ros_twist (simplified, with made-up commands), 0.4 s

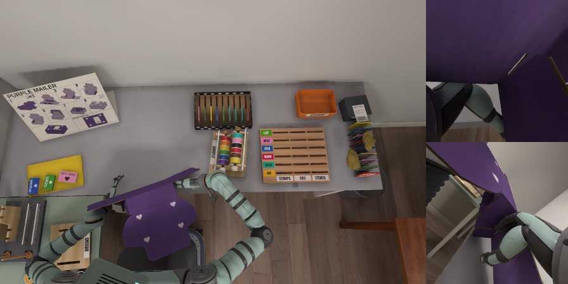R 437 -141 899, 1 42 -91, 5 90 42, 57, tips 12 4 104, 18 74 105, 4 74 105. L 431 136 850, 23 -72 -66, -96 -27 -4, 81, tips 12 31 89, 18 -111 90, 3 -111 91. Base. Camera 276 -283 2206, 27 0 -96, -3 -100 -1

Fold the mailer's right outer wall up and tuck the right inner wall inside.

right_twist: {linear: {x: -0.001, y: 0.000, z: 0.000}, angular: {x: 0.00, y: 0.00, z: 0.00}}
right_gripper: {position: 0.058}
right_thumb: {thumb_x: 0.000, thumb_y: 0.000, thumb_z: 0.000}
right_index: {index_x: 0.000, index_y: 0.000, index_z: 0.000}
right_middle: {middle_x: 0.000, middle_y: 0.000, middle_z: 0.000}
left_twist: {linear: {x: -0.001, y: 0.000, z: 0.000}, angular: {x: 0.00, y: 0.00, z: 0.00}}
left_gripper: {position: 0.081}
left_thumb: {thumb_x: 0.000, thumb_y: 0.000, thumb_z: 0.000}
left_index: {index_x: 0.000, index_y: 0.000, index_z: 0.000}
left_middle: {middle_x: 0.000, middle_y: 0.000, middle_z: 0.000}
cmd_vel: {linear: {x: 0.006, y: 0.000}, angular: {z: 0.000}}
